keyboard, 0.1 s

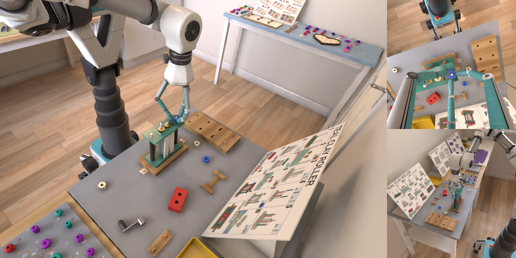R -8 482 552, 0 100 0, 100 0 5, 21, tips 0 -19 197, 16 11 199, -11 6 197. Base. Camera 637, 7 69 72, 100 -10 0

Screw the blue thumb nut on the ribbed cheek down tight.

> d1 w1 q8 z20 thumb 0 -1 0 index 2 0 0 middle -3 2 1
